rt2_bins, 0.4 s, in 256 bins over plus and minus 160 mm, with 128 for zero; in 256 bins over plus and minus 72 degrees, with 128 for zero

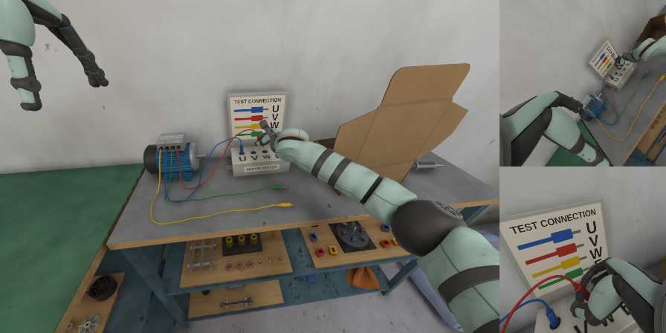R 789 -8 120, 46 72 -52, 85 -52 3, 1, tips 15 29 90, 17 48 91, 6 37 53. L 444 227 379, 0 0 -100, -100 0 0, 81, tips 13 10 103, 18 -89 104, 3 -90 105. Base. Camera 215 4 435, 80 3 -60, 3 -100 -1

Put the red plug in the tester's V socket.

0 138 135 125 145 121 124 255 128 128 128 128 128 128 128 128 128 128 128 128 128 128 128 0 128 128 128 128 128 128 128 128 128 128 128 128
